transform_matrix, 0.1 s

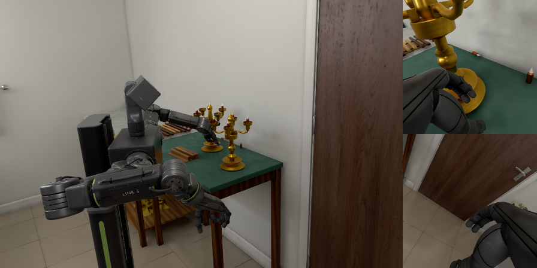R 303 -453 192, 0 0 -100, 94 34 0, 55, tips 13 5 105, 20 73 106, 5 73 105, -8 34 55, -17 33 50. L 411 603 74, 48 7 -87, 14 -99 0, 34, tips 12 -16 104, 20 -63 105, 6 -63 105, -8 -34 56, -18 -33 50. Base. Camera 270 -1224 695, 3 96 -29, 100 -5 -6
right matrix: -0.343 0.939 -0.002 0.303 0.939 0.343 0.000 -0.453 0.001 -0.002 -1.000 0.192; gripper: 0.055; thumb: 0.013 0.005 0.105; index: 0.020 0.073 0.106; middle: 0.005 0.073 0.105; ring: -0.008 0.034 0.055; little: -0.017 0.033 0.050
left matrix: 0.865 0.137 0.483 0.411 0.120 -0.991 0.065 0.603 0.487 0.001 -0.873 0.074; gripper: 0.034; thumb: 0.012 -0.016 0.104; index: 0.020 -0.063 0.105; middle: 0.006 -0.063 0.105; ring: -0.008 -0.034 0.056; little: -0.018 -0.033 0.050
base: 0.000 0.000 0.000

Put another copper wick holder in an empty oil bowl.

right matrix: -0.343 0.939 -0.003 0.304 0.939 0.343 -0.001 -0.453 0.000 -0.003 -1.000 0.192; index: 0.020 0.073 0.105; middle: 0.005 0.074 0.105; ring: -0.008 0.034 0.056
left matrix: 0.878 0.137 0.458 0.451 0.121 -0.991 0.064 0.618 0.463 -0.001 -0.887 0.067; ring: -0.009 -0.034 0.055
